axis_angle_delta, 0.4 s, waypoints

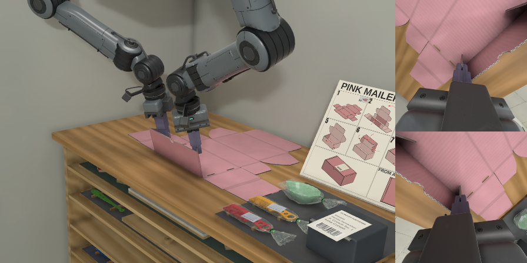R 273 -1 77, 27 -2 -96, 77 -59 23, 2. L 284 164 76, 27 -2 -96, -85 -48 -23, 2. Base. Camera -646 -1022 603, 63 70 -33, 75 -66 4

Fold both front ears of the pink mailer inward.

right position: -0.2 0.2 -0.2; rotation: -0.07 0.05 1.00 4.8; gripper: 0.0
left position: -0.9 -0.1 -0.1; rotation: 0.59 0.33 0.73 1.2; gripper: 0.0
base: 0.0 0.0 0.0
